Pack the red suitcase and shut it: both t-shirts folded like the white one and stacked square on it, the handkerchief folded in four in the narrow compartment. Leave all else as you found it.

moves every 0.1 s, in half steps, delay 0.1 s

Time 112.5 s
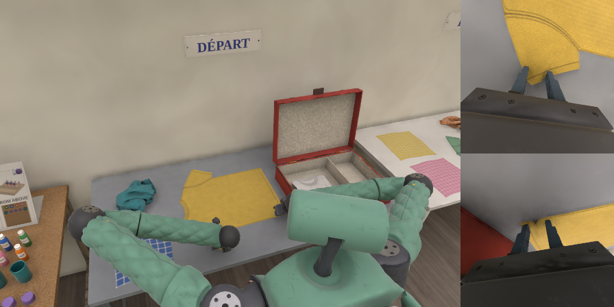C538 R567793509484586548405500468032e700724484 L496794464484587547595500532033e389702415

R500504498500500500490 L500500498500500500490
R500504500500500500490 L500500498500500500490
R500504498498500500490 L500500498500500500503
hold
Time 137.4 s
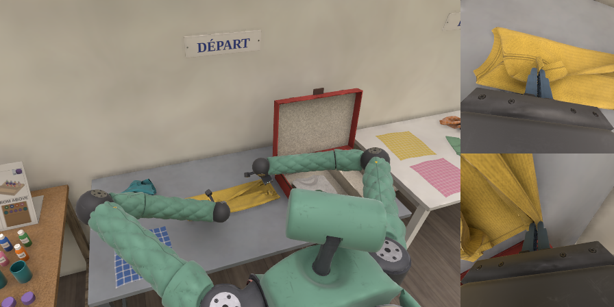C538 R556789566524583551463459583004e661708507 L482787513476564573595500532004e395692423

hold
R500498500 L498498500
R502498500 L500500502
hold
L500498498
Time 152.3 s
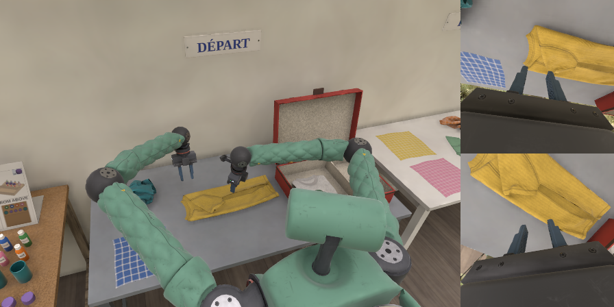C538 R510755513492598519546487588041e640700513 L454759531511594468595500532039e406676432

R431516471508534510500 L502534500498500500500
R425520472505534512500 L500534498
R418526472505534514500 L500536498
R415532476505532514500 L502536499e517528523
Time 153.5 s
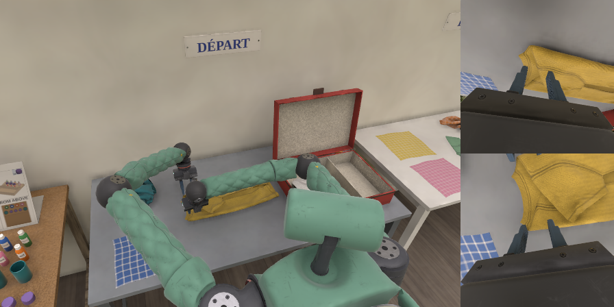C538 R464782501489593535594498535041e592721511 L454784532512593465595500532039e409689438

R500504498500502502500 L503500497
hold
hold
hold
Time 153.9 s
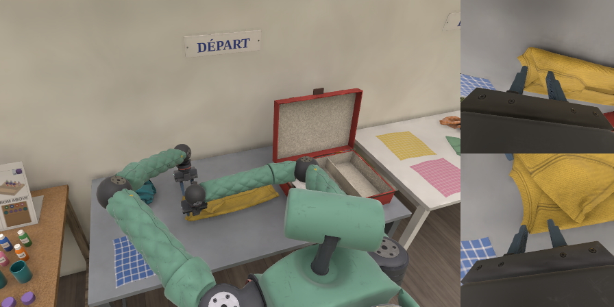C538 R463786501488593535595500532041e591724510 L454785532512593465595500532039e408689437

hold
R504496501 L504496501
R504496501
hold
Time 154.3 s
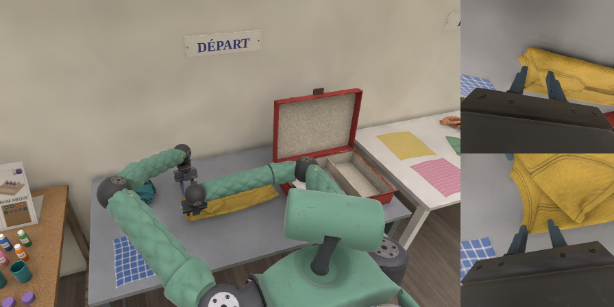C538 R463786501488593535595500532041e591724511 L454785532512593465595500532039e409690438

hold
R502516500 L502516499
R503532505 L504532501
R503534505 L504534501
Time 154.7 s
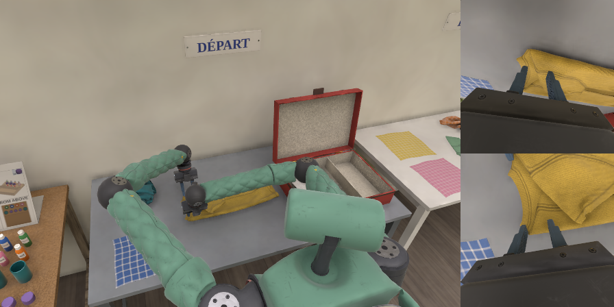C538 R463788501488593535595500532041e592725510 L454788532512593465595500532039e409690438

R501526502 L502524500e520524521
R502518499500500500497 L500516498
R503510497500500500509 L503508497
hold
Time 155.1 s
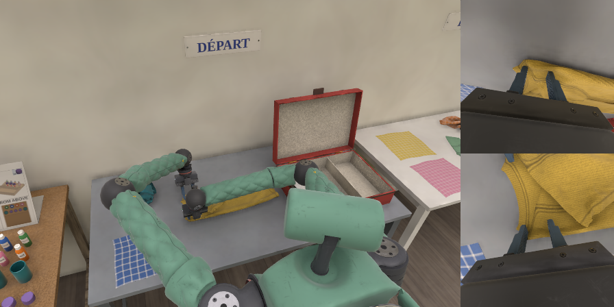C538 R463793502489593535595500532041e592728510 L454793533512593465595500532039e410693439

R502504499500500502490 L502502499500500500492
R504504499500500502490
R506504499500500500490 L506502499500500502490
R504504499500500500494 L506502499500500502494
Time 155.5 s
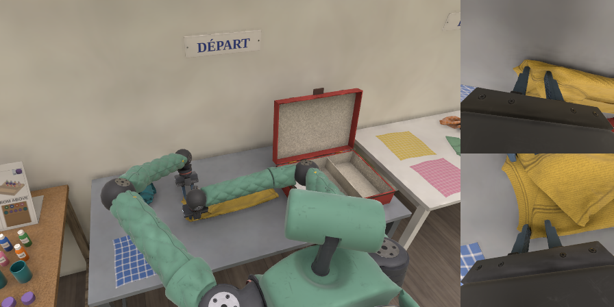C538 R463793502488593536595500532030e592728510 L454793533513593465595499532029e410694440

R506504499498500501490 L506500499500500500490
R508504502 L506502499
R508504502500500500490e502506499 L506502499500500502492
R508504500500500500500e500500500 L508500500
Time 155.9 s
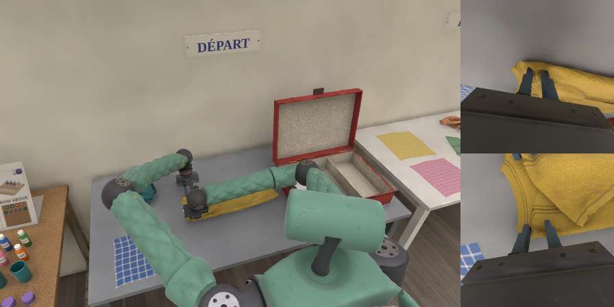C538 R464793502488593536595500532029e593729510 L455793533513593465595499532012e411694440

R506504499500500502490e502508499 L506502499500500500496
R506504499498500501490e504512499 L506502499
R506504499498500500494 L506502499
R506504499500500500495 L508502500
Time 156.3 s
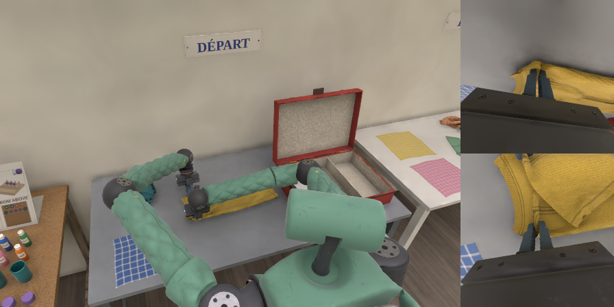C538 R465793503488593536595500532004e594728510 L456793533513593465595499532007e411694441

R506504499 L509502498
L507500498
R504504499
hold
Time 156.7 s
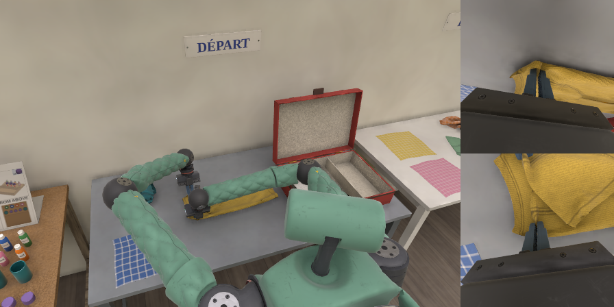C538 R466793503488593536595500532004e594728510 L457793533512593465595499532007e411694441

hold
R506478499 L507474498
R508450500 L509448498
R510434500 L512434501
R516434502 L514434501
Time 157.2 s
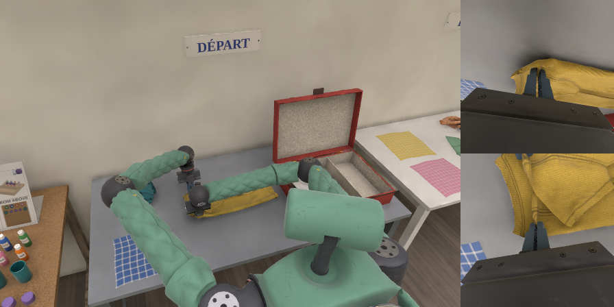C538 R466787503488593536595500532003e595725511 L458787534513593465595499532006e411692440

R521438505 L519438505e521484517
R525440508 L525442508498500501500e529482523
R531442509 L531444509
R535446510 L535446510
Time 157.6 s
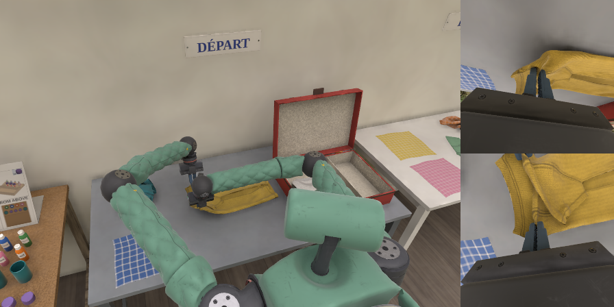C538 R472773505488593536595500532003e601717513 L463773535512593464595500532006e413683441

R538448511 L536446511
R540450512 L542450512
R546452513 L546454513
R550454514e544476504 L550456516
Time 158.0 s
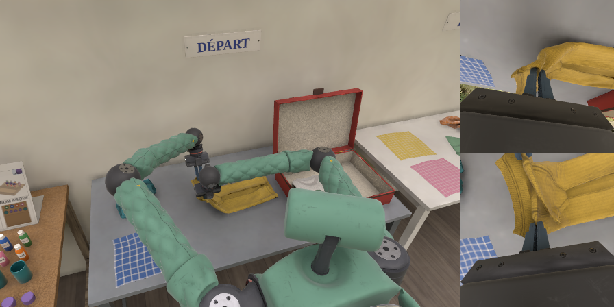C538 R479764508488593536595500532003e607713514 L470764538512593464595500532006e416680443

R554460517 L552458516e545494534
R555462517 L555462517e549494536
R555464517 L555464519e550500539
R559472518 L559474518e552512539
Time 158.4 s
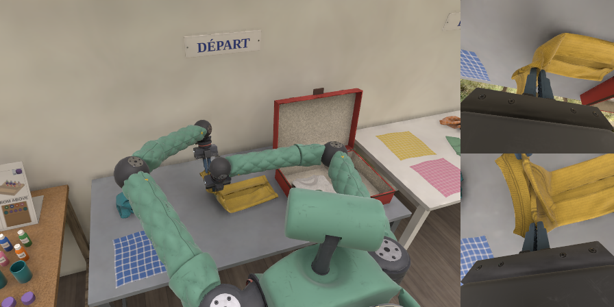C538 R490756511488593536595500532003e619706515 L481756542512593464595500532006e423676447

R561476519 L559474520e555508538
R557478518 L557478518
R536486511 L535486510
L510494500
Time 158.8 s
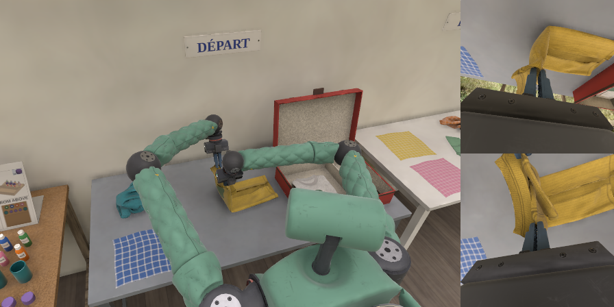C538 R503751516488593536595500532003e634704514 L493752547512592464595501532006e432674453

L497498497500500498500
L497498497
hold
hold
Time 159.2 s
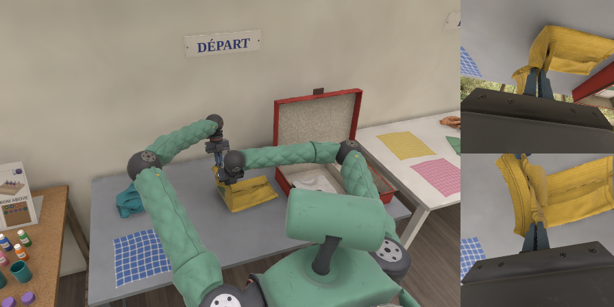C538 R503752516488593536595500532003e634704514 L493752547513592464595500532006e432675453

R501496496502500500500 L501496496
R499496496 L499496496
hold
hold
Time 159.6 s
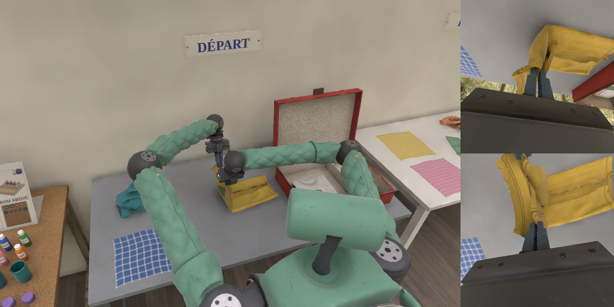C538 R503751516488592536595500532003e634704514 L493751546512592464595500532006e432675453

hold
hold
hold
hold
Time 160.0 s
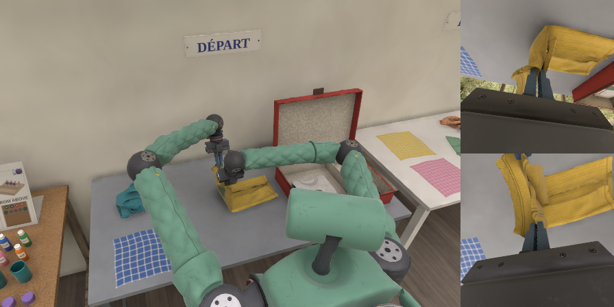C538 R503751516488592536595500532003e634704514 L493752546512592464595500532006e432675453

hold
hold
hold
hold
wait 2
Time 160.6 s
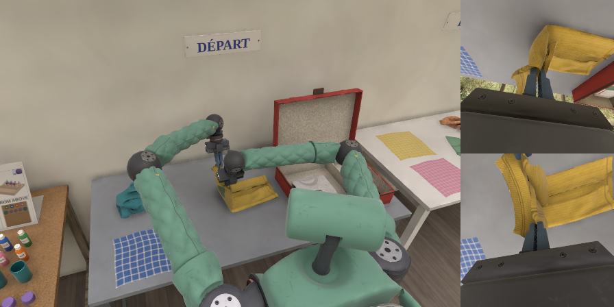C538 R503751516488592536595500532003e634704514 L493752546512592464595500532006e432675453

hold
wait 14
R485500492 L486500490
R466506486 L467504484
R446514477 L446512477
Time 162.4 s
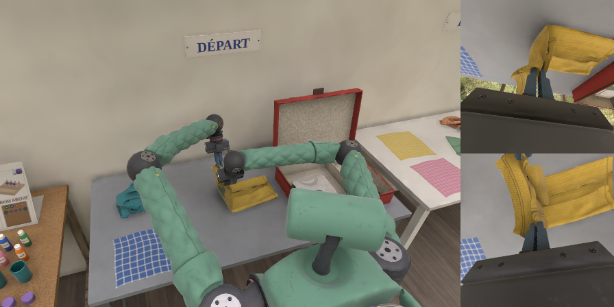C538 R502752515488592536595500532003e632704514 L492752546512592464595500532006e431675452

R435520472 L434520474e471516483
R429526471498500500500 L428526473e469520482
R432530473 L432526473
R437534472 L434532474
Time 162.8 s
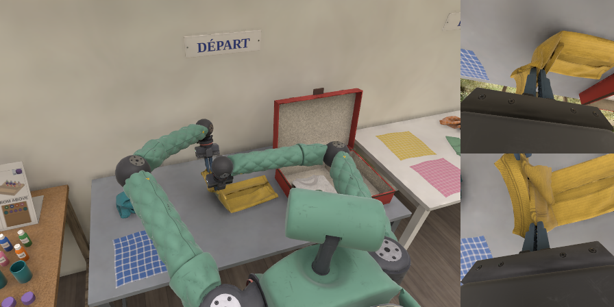C538 R487757510488593535595500532003e615708515 L477757541513592464595500532006e420676445

R439536473 L438536475501500502500
R442540476 L444540478
R446546477 L445544479e485532494
R449550480 L449550480
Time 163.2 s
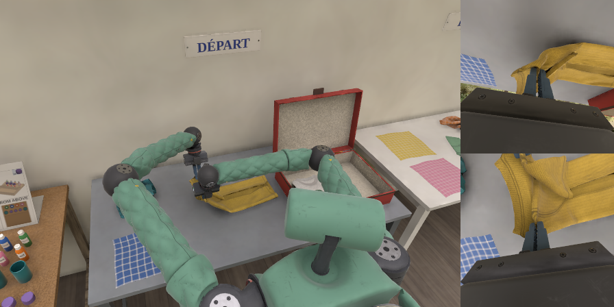C538 R473766505488593535595500532003e601713513 L464766536512593465595500532006e412681440

R451552480 L451552482
R451554480 L453554481
R453554483 L453554481
R453556481 L455554481e494542501
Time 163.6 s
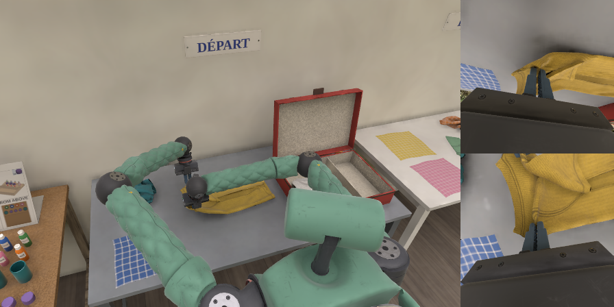C538 R463777502488593535595500532003e592719511 L454777532512593464595500532006e408685437

R459556482 L459556482e497542503
R470548487 L470548487e501538504
R481536491500500502517 L483534492500500500514e507536512
R491516496 L491514496e509526513
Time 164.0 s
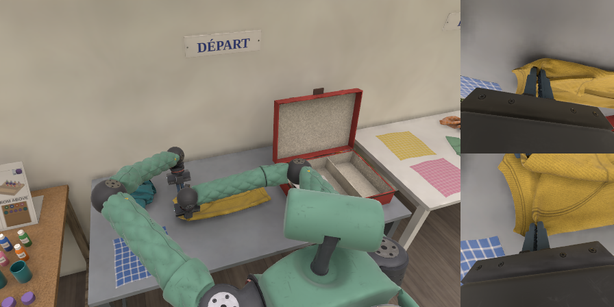C538 R454789498489593535595499532003e583726508 L445789529512593464595500532006e405691434

R493500496500500500532 L491502494500500500529e506518508
R491490494 L491492494
R491488494500500500506 L491488494500500500505
R495482495 L492480498
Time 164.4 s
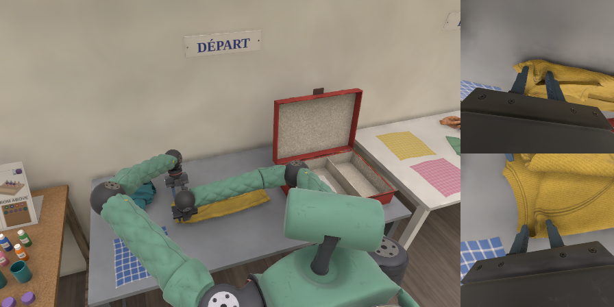C538 R451791497488593535595500532040e580727507 L442791528512593464595500532040e404692433

R499472496 L496472501
R508462494 L501472502502500500500
R518452494 L503472503
R530436493 L506464508503500503500
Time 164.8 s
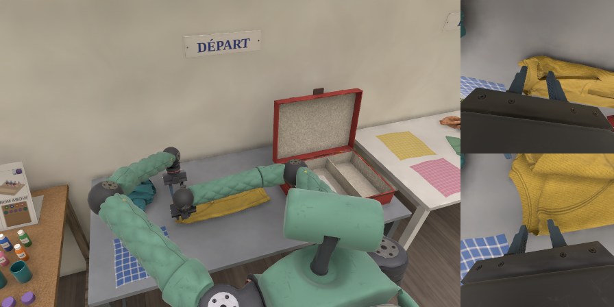C538 R452785496488593535595500532040e581723508 L441786528512593465595499532040e403689432

R543424492e530464513 L509454513505500503500
R555422493e543458517 L511450515505500503500
R566428497498500500500e550472514 L511452513504500501500
R572438501494500499500e562478515 L513454513504500501500
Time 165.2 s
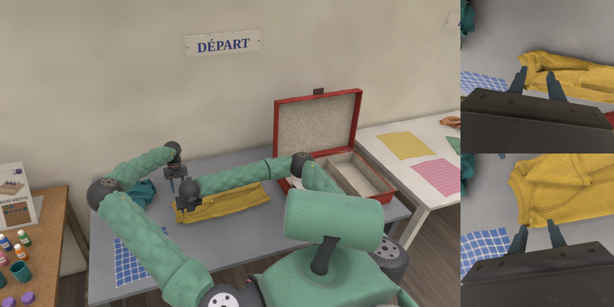C538 R461770495488593535595500532040e590715512 L443777531511594468595500532040e404685432

R579444505494500499500e567480514 L515454516506500501500e520490521
R583450505495500497500 L517456516
R584452508495500497500 L517452516504500501497
R586460510495500497500 L519456515503500503497
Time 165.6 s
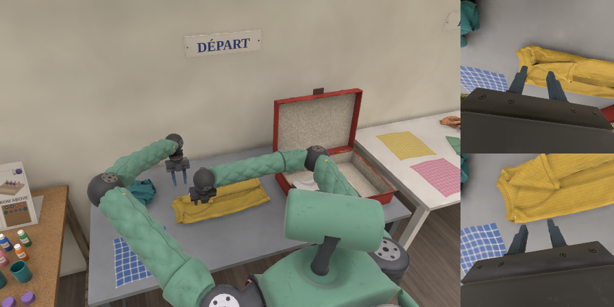C538 R476760496489594532595500532040e603710514 L445769535510595471595500532040e405681433

R589464513494500499500 L521456515503500503500
R593472514494500499500 L524458518504500501500
R593476516495500497500 L524460518504500501500
R592482518495500497500 L524460518e531492526
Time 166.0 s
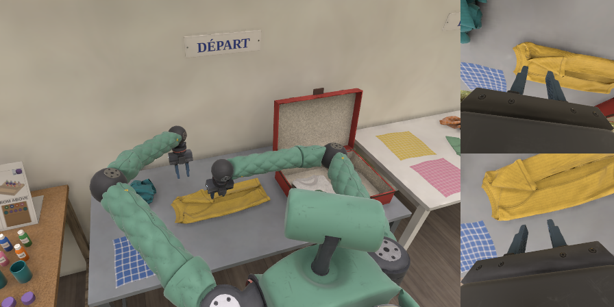C538 R494753499490595528595500533040e621708515 L449761538509596473595500532037e408677434

R588486517 L525462516502500500500
R573490513496502499500 L523470514502500500500
R553494509 L517478508
R526498504 L507488504502500500500
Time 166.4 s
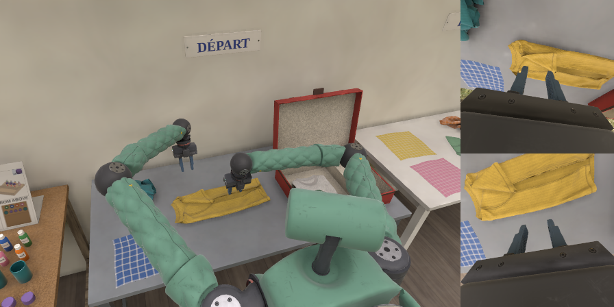C538 R513750503491596525595500532040e640707513 L454753542509596475595500532037e411673437

L502494500
R499498498
hold
L503498497500498502497
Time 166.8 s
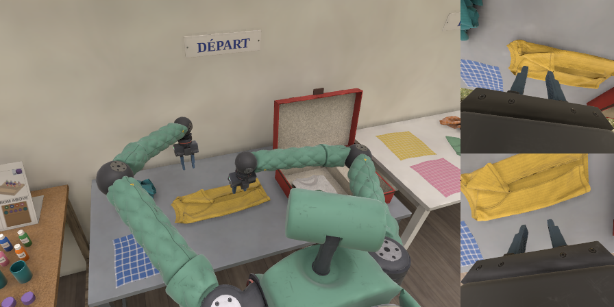C538 R516750503491597525595500532040e644708512 L455752543509597476595500532037e412673437

L510504494503484505500
L516514494504470507500
L518520492504464507500
L519522490506464508500
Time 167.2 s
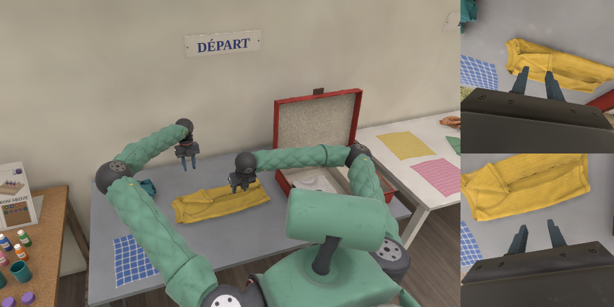C538 R516750503492597525595500532040e644708512 L457755543508597479589502545034e411672436

L517524490506464508500e506504508
L517524490506464508497
L519526490506462508497
R502498499 L517528490504464507500
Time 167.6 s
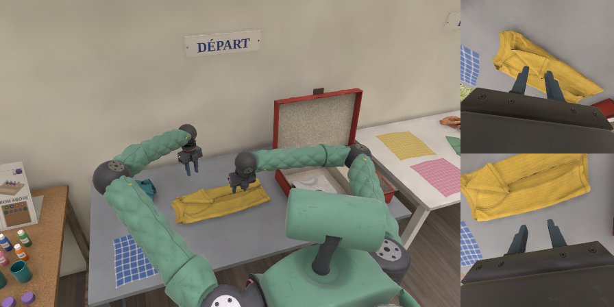C538 R516750503492597525595500532040e644707512 L460760541508598484575505565034e410671435

L517530490504464509500
L517530490506462510500
L517530490506464508500e513504513
L515532487506464508500
